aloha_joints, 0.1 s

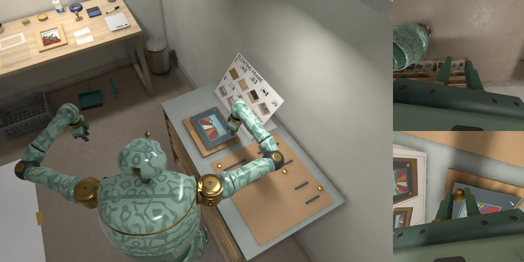R joints 90 70 -68 103 133 -126 -156, 482 -399 83, -1 1 -100, -80 60 2, 24. L joints 100 75 -73 110 141 -130 3, 451 394 125, 1 -1 -100, 98 18 1, 28. Torso joints 240. Base. Camera -233 -202 1201, 55 1 -84, -2 -100 -2
[1.746, 1.303, -1.279, 1.920, 2.467, -2.262, 0.050, 0.25, 1.564, 1.216, -1.189, 1.789, 2.327, -2.204, -2.728, 0.22, 0.240, 0.000, 0.000, 0.000]

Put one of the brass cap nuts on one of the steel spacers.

[1.746, 1.303, -1.279, 1.920, 2.467, -2.261, 0.049, 0.25, 1.555, 1.205, -1.190, 1.792, 2.313, -2.193, -2.723, 0.00, 0.240, 0.000, 0.000, 0.001]
